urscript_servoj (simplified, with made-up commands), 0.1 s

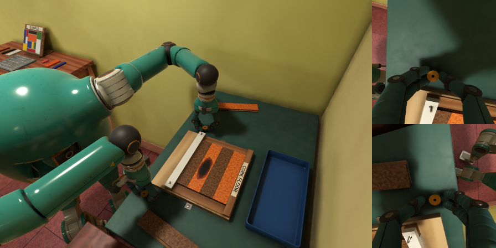R joints 126 6 -73 87 88 -93 -95, 338 201 2, 2 1 -100, -92 -39 -2, 34, tips 0 -26 146, 12 27 146, -12 24 146. L joints -38 60 74 132 92 -97 -130, 198 517 6, -1 0 -100, 73 69 -1, 15, tips 0 17 146, 12 -16 147, -12 -15 146. Torso joints 297. Base. Camera 700 172 585, -66 34 -68, 49 87 -5
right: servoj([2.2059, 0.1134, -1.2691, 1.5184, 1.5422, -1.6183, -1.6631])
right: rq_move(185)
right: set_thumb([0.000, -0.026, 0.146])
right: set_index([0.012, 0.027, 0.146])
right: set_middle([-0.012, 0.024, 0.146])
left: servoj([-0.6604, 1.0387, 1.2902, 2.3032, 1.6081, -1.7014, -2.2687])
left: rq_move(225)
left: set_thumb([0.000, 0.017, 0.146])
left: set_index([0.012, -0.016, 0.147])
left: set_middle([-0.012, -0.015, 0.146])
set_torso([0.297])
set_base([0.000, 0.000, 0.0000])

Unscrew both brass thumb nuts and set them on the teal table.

right: servoj([2.2034, 0.1129, -1.2728, 1.5211, 1.5401, -1.6165, -1.6636])
right: rq_move(178)
right: set_index([0.012, 0.030, 0.147])
right: set_middle([-0.012, 0.028, 0.147])
left: servoj([-0.6576, 1.0353, 1.2718, 2.3042, 1.5949, -1.6904, -2.2740])
left: rq_move(255)
left: set_thumb([0.000, 0.013, 0.144])
left: set_index([0.012, -0.013, 0.146])
left: set_middle([-0.012, -0.014, 0.146])
set_base([0.000, 0.000, 0.0001])
